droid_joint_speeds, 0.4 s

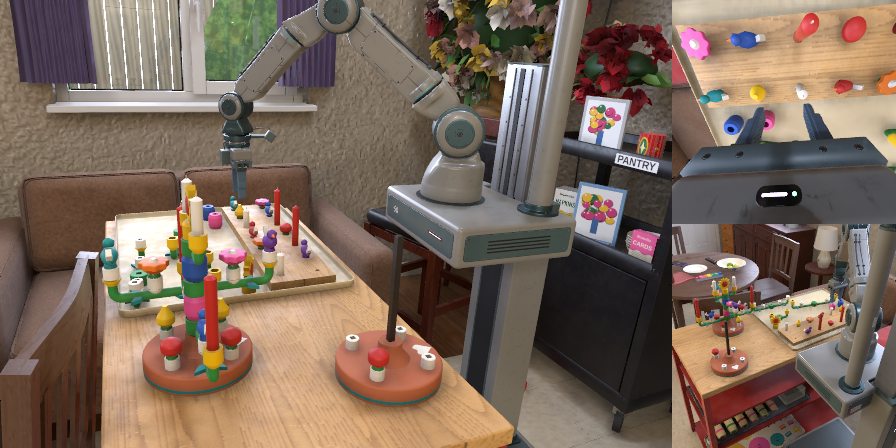R joints 27 43 -7 94 6 44 -41, 522 -295 117, -2 0 -100, -6 100 1, 53. Torso joints 590. Base. Camera 741 1062 493, -33 -89 -32, -94 33 4

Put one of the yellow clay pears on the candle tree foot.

[0.18, 0.24, 0.04, -0.24, 0.03, -0.03, -0.14, 0.52, 0.000, 0.000, 0.000, 0.000]
